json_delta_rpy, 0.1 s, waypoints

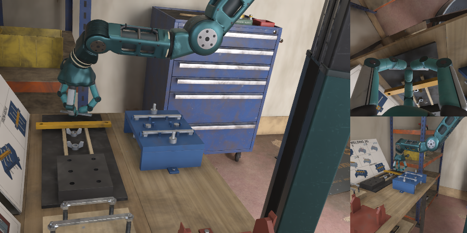R 558 121 21, 0 0 -100, -91 41 0, 12, tips 0 -14 136, 12 7 136, -13 8 136. Base. Camera 213 987 442, 7 -91 -40, -98 -14 13

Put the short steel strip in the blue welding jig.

{"arm": {"position": {"x": -0.3, "y": -0.2, "z": 2.0}, "rotation": {"roll": -0.1, "pitch": 0.1, "yaw": 0.0}, "grip": 0.06, "thumb": {"thumb_x": 0.0, "thumb_y": 1.2, "thumb_z": 0.4}, "index": {"index_x": -1.8, "index_y": -0.9, "index_z": -1.2}, "middle": {"middle_x": 3.0, "middle_y": -2.0, "middle_z": -1.6}}}
